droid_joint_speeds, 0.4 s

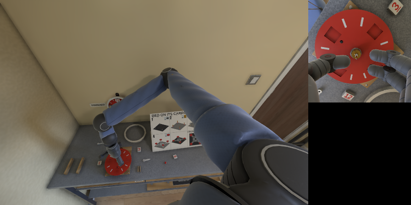R joints 83 22 -108 119 -73 -21 173, 561 2 67, 8 3 -100, 98 20 8, 32, tips 0 -28 159, 15 27 160, -15 26 160. Torso joints 795. Base. Camera 132 -45 841, 67 -38 -63, -49 -87 0

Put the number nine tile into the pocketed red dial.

[-0.03, 0.16, 0.00, 0.07, 0.38, -0.84, -0.47, 0.79, 0.000, 0.000, 0.000, 0.000, 0.000, 0.000, 0.000, 0.000, 0.000, -0.001, 0.000, 0.000, 0.000]
